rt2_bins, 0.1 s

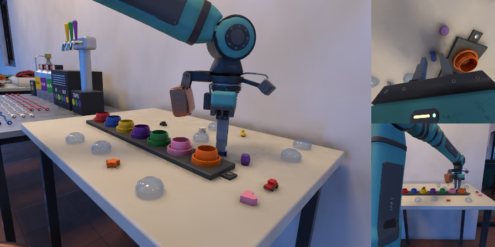R 465 -502 29, 0 0 -100, -96 -28 0, 31. Camera 0 -680 191, 84 50 -23, 52 -86 4

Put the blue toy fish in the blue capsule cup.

0 128 128 127 128 128 127 182
